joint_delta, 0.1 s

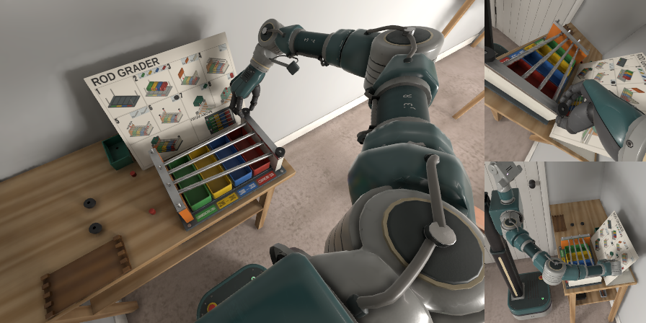R joints 84 59 -101 68 -48 74 84, 539 -323 110, 0 0 -100, -6 100 0, 28, tips 16 26 125, 24 70 126, 6 69 125, -10 42 56, -22 42 51. Torso joints 699. Base. Head -32 59. Camera 112 -42 625, 44 -27 -86, -53 -85 0

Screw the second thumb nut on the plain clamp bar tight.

R496402503377465682269506t500497500i500503500m500503500r500500501l501499501 B500500500
